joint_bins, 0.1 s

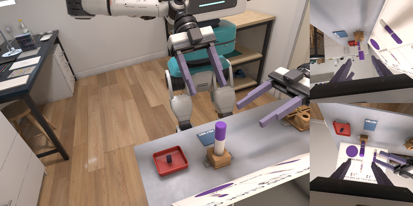R joints 111 48 -107 132 54 -70 84, 503 -137 239, 70 12 -71, -17 99 -1, 80. L joints 99 29 -134 86 -136 -31 -134, 554 -25 157, 22 -92 -33, 97 23 0, 80. Torso joints 320. Base. Camera 947 -297 540, -81 1 -59, 12 98 -14

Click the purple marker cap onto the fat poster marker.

done
